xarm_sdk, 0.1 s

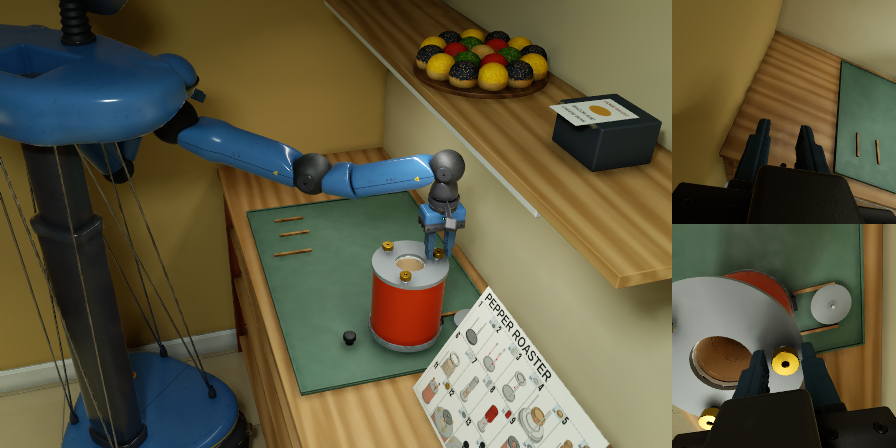R 186 -875 235, 1 0 -100, 65 -76 1, 35. L 502 53 314, 61 -58 -54, -62 -78 13, 28. Base. Camera -1067 -1267 1156, 74 39 -55, 47 -88 1
right.set_servo_cartesian([186.5, -874.5, 234.9, 179.6, -0.1, 40.9])
right.set_gripper_position(314)
left.set_servo_cartesian([501.7, 52.5, 313.9, 166.3, -55.9, -27.1])
left.set_gripper_position(255)
base.move(0.0, 0.0, 0.0)

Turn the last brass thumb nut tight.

right.set_servo_cartesian([186.8, -874.5, 234.9, 179.5, 0.0, 68.4])
right.set_gripper_position(124)
left.set_servo_cartesian([501.7, 52.6, 313.9, 166.3, -55.9, -27.1])
base.move(-0.1, 0.0, 0.0)
